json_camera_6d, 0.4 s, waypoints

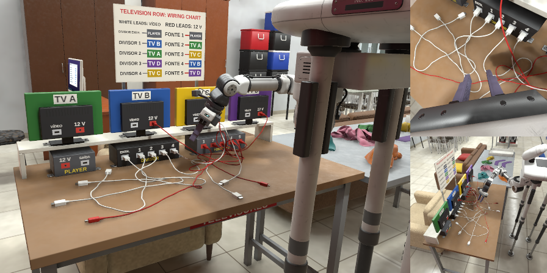R -39 -2 1238, -53 79 31, 19 -25 95, 35. Base. Camera 467, 3 -97 -25
{"arm": {"position": [-0.039, -0.002, 1.238], "rotation": [-0.829, -0.559, 0.018, 0.187, -0.247, 0.951], "gripper": 0.035}, "base": [0.000, 0.000, 0.000]}

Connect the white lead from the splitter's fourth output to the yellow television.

{"arm": {"position": [0.040, 0.059, 1.220], "rotation": [-0.740, -0.403, -0.539, -0.482, -0.242, 0.842], "gripper": 0.035}, "base": [0.000, 0.000, 0.000]}
